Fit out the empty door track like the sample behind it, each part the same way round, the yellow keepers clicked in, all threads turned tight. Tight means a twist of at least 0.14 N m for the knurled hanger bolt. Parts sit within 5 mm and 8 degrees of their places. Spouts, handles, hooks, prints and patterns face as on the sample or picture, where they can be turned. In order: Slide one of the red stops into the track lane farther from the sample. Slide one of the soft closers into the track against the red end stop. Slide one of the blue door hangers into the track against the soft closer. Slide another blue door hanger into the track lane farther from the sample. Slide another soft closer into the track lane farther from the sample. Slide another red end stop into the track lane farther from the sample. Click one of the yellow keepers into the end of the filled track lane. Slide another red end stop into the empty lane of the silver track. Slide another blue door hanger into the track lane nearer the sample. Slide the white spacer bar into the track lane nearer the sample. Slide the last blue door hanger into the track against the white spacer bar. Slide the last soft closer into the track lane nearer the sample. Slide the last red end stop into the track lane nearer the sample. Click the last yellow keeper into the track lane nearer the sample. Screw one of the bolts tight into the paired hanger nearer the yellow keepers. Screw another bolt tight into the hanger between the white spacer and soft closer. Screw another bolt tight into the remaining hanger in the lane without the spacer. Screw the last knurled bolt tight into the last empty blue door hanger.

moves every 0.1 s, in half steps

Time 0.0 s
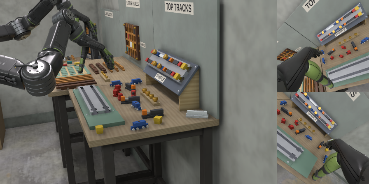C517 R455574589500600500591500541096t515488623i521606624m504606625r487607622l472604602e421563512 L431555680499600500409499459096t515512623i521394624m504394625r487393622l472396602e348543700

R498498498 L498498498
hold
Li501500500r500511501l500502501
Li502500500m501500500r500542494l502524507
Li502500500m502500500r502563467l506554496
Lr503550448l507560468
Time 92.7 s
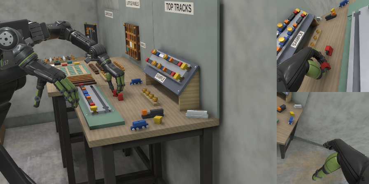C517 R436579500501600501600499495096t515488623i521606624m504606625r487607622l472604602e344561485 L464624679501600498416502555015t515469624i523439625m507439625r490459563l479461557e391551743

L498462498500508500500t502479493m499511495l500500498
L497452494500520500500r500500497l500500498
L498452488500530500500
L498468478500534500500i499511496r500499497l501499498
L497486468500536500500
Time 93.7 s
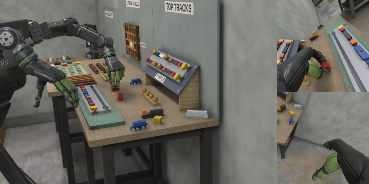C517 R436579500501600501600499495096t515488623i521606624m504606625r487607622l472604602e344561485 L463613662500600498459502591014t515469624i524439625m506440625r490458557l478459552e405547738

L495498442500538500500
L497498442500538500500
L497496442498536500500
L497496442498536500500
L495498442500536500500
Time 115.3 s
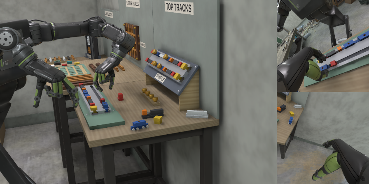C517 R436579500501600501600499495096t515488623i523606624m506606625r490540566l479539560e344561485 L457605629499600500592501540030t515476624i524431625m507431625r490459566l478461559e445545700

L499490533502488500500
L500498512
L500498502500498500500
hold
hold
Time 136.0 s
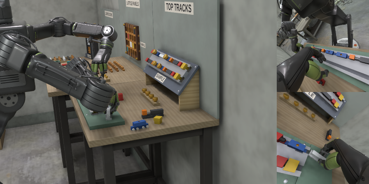C517 R463620595502600501599498514009t515535624i523559625m506558625r490542556l478541551e464581519 L447603669499600500541501591030t515476624i524431625m507431625r490459566l478461559e393545715

R492500499
R491500497500498500500
R492500499
R496500503500494500500
R501500504500488500500
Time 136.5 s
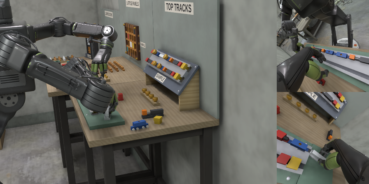C517 R462620595502600501599498516009t516535624i523559625m506558625r490542556l478542551e464581519 L447603669499600500541501591030t515476624i524431625m507431625r490459566l478461559e393545715

R505500507500480500500
R508500511502476500500
R503500518500482500500
R496500527500492500500
R488500540
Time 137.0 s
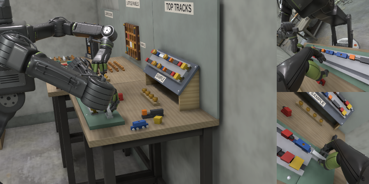C517 R463620600502600501595498532009t516535624i523559625m506558625r490542556l478542551e464580519 L447603669499600500541501591030t515476624i524431625m507431625r490459566l478461559e393545715

R484500549e508508560
R480500562e506508576
R477500571e503510585
R475498569
R474498563t516523493r500501500
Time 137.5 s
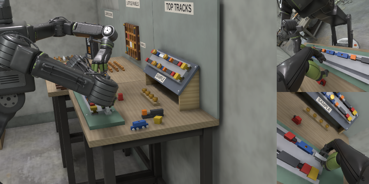C517 R458620614502600501595498532009t506533623i523557625m506557625r490542556l478542551e466582537 L447603668499600500541500591030t515476624i524431625m507431625r490459566l478461559e393545715

R487500534t509522493
R494500511t507518495i499492497m500492496
Rt504507499i499497499m500497499
Rt501499500i500501500m500501500r500499500
Rt500497500i500503500m499502500
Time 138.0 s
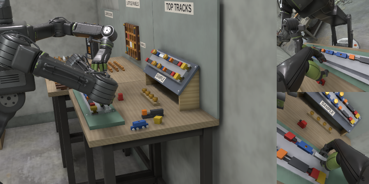C517 R457620620502600501595498532011t505533624i524559625m507558626r490543556l478542551e465583542 L447603669499600500541501591030t515476624i524431625m507431625r490459566l478461559e392545715

Rt500495500i500504500m499504500
Rt505493501i500507500m500508500r500500503l500499501
Rt509493501i500505500m500509500r500499504l501498505
Rt511494501m500506500l500499504
Rt510495501m500501500r500499506l500499503
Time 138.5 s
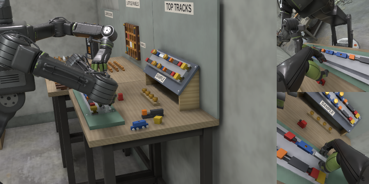C517 R457620619502600501595498532025t512527624i524566625m506568625r490541560l478540555e465583542 L447603669499600500541501591030t515476624i524431625m507431625r490459566l478461559e392545715

Rt508497501m500498500l500500502
Rt506498501r500500504
Rr500500502l501500502
hold
Rt501500500r500500501l500500502
R499490496500504500500l500500502
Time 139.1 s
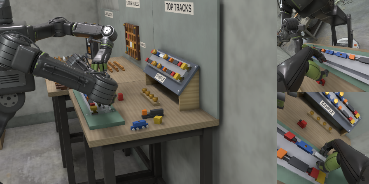C517 R457619619502600501595498532026t519525624i524566625m506566625r490540566l478540558e465583542 L447603669499600500541501591030t515476624i524431625m507431625r490459566l478461559e392545715

R501476494500508500500t499496500i500504500m500504500
R506472489500518498500t497497500
R511480480500530498500t496499500e506486511
R521488466500536500500e514472498
R530494457500536500500e518464483
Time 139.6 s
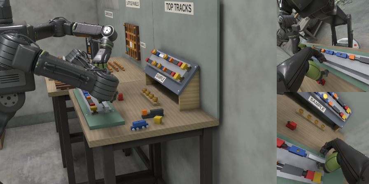C517 R460615615502600501599498511032t515523624i524570625m506570625r490540566l478540559e467579543 L447603669499600500541501591030t515476624i524431625m507431625r490459566l478461559e392544715

R536498448500536500500e518460475
R537498443500538500500e520454471
R537498443500538500500e516456471
R538498445500536500500e511460470
R540498445498536500500e511460468
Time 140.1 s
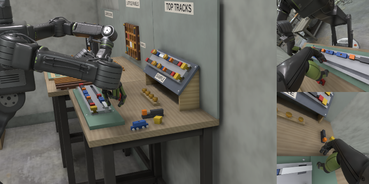C517 R470615601502600500597498476032t515523624i524570625m506570625r490540566l478540559e471568535 L447603669499600500541501591030t515476624i524431625m507431625r490459566l478461559e392544715

R537498443498536500500e509458468
R537498443500536500500e507456468
R539498443500536500500e505454469
R537498443500536500500e503456471
R537498443500536500500e502454473
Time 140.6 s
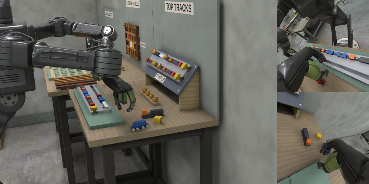C517 R481615586502600499583498444032t515523624i524570625m506570625r490540566l478540559e473556526 L447603669499600500541501591030t515476624i524431625m507431625r490459566l478461559e392544715

R538498445498536500500e500458478
R540496445498536500500e499458482
R536498448500536500500e499458482
R533498452500536500500e496460488
R524500462500536500500e499480494
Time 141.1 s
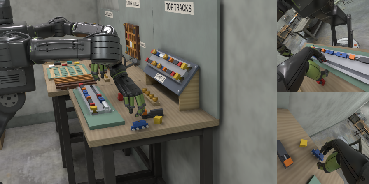C517 R492615571501600498559498419032t515523624i524570625m506570625r490540566l478540559e472544521 L447603669499600500541501591030t515476624i524431625m507431625r490459566l478461559e392545715

R516506473500534500500e500502498
R508508487500524500500
R501506494498512500500
R500500498
R498500498500502500500
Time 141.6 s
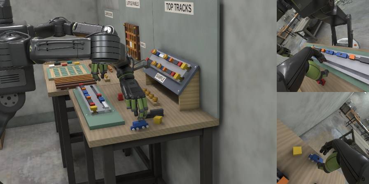C517 R495617568501600498542498409032t515523624i524570625m506570625r490540566l478540559e473545521 L447603669499600500541501591030t515476624i524431625m507431625r490459566l478461559e392544715

hold
hold
R500518498
R498536498
R498532498
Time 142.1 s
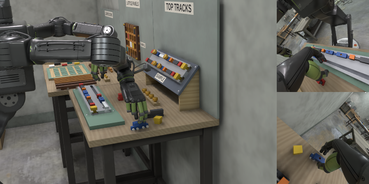C517 R495621568500600498542498409032t515523624i524570625m506570625r490540566l478540559e473548521 L447603669499600500541501591030t515476624i524431625m507431625r490459566l478461559e392544715

R498516498
R498504498
R498500498
Rt500506500i500496500m500495500
hold
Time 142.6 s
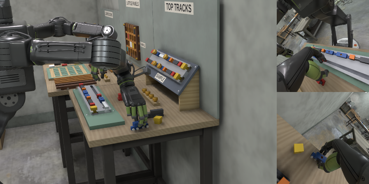C517 R494623568500600498542498409027t515526625i524568625m506568625r490540566l478540559e473549522 L447603669499600500541501591030t515476624i524431625m507431625r490459566l478461559e392544715

Rt500506500i500496500m500495500
Rt500505500i500496500m500495500
Rt500504500i500496500m500495500
Rt500505500i500496500m500495500
Rt500500499i500498500m500500499
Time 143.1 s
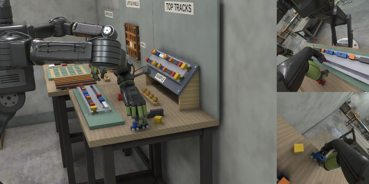C517 R494623568500600498542498409017t515530625i524563625m506562626r490540566l478540559e473549522 L447603669499600500541501591030t515476624i524431625m507431625r490459566l478461559e392544715

Rt500509497i499497499m500496498r500500499
Rt501517494i499494498m500492496r500500497l501500498
Rt502523492i498491497m500489496
R498496498r500500497l501500497
R498484498500496500500t502520493r500500497
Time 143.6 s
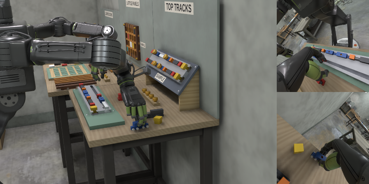C517 R494623568500600498542498409015t515533624i523563625m507562626r490540563l479540557e473549522 L447603669499600500541501591030t515476624i524431625m507431625r490459566l478461559e392544715

R498474500500492500500i499490497m499489495l501500498
R493472505500482500500r500500497l500500498
R485478510500472500500
R476488516500466500500i499491497r500501497l500500498e499480496
R469494523502464500500
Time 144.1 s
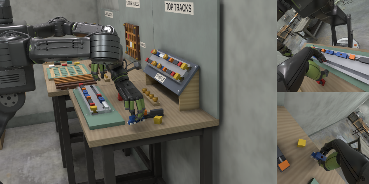C517 R492618570501600498559498420015t515532624i524562625m506562625r490540559l479540554e472545520 L447603669499600500541501591030t515476624i524431625m507431625r490459566l478461559e392544715

R464496530502466500500r500501498l500501498
R461498533500466500500
R461498533500464500500
R459498535500464500500r500501499l500501499
R459498535500466500500
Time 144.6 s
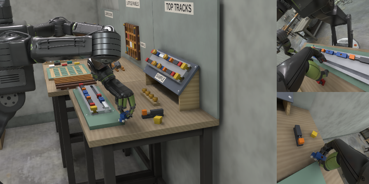C517 R481618579501600499583498444015t515532624i524562625m507562625r490541557l478541552e473544524 L447603669499600500541501591030t515476624i524431625m507431625r490459566l478461559e392544715

R459498533500466500500e504492524
R459498533502466500500r499501499
R459498533502466500500
R459498533500464500500
R461498533500464500500
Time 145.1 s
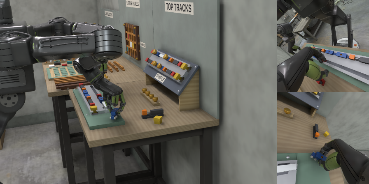C517 R469618590502600499598498478015t515532624i524562625m507562625r490543556l478542551e474543531 L447603669499600500541501591030t515476624i524431625m507431625r490459566l478461559e392545715

R464498530500466500500
R468500525500466500500e501492518
R475502518502466502500e499492504
R483506511502468502500e499494492
R492506503500478500500
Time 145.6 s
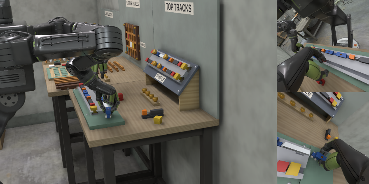C517 R463619596502600500600498509015t515532624i524562625m507562625r490543556l478542551e474542534 L447603669499600500541501591030t515476624i524431625m507431625r490459566l478461559e392544715

R498502500500490500500
R498500498
hold
hold
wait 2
R499500504500498500500
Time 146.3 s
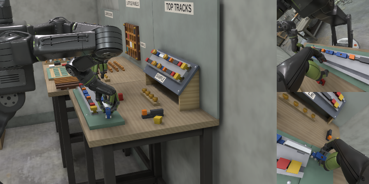C517 R463619596502600500599498511015t515532624i524562625m506562625r490543556l478542551e474542534 L447603669499600500541501591030t515476624i524431625m507431625r490459566l478461559e392544715

R495500509500496500500
R493498507
R492498501
R491500497
R494500499502496500500
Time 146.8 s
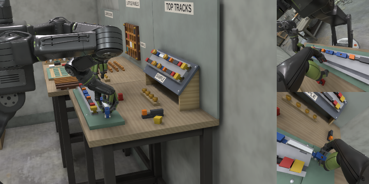C517 R461619598502600500599498513015t515532624i524562625m506562625r490543556l478542551e474542535 L447603669499600500541501591030t515476624i524431625m507431625r490459566l478461559e392544715

R498498500502492500500
R501498504500488500500
R503498508500480500500
R504498512500476500500
R499498518500484500500
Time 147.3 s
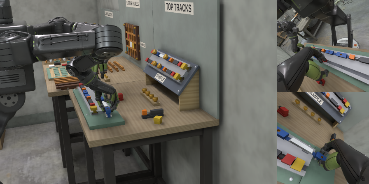C517 R462619600502600501596498527015t516532624i524562625m506562625r490543556l478542551e474541533 L447603669499600500541501591030t515476624i524431625m507431625r490459566l478461559e392544715

R494498527500494500500e501496528
R489500534e501496542
R488498538e499504545
R483498547e498512551
R482500552e497510555
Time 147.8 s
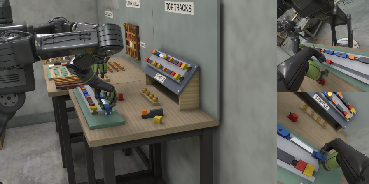C517 R459619610502600500595498530015t515532624i524562625m506562625r490543556l478542551e474541544 L447603669499600500541501591030t515476624i524431625m507431625r490459566l478461559e392544715

R485498543
R490498526
R494498511
Rt502515495i499493498m499492497
R498500498t501505499i500498499m500497499
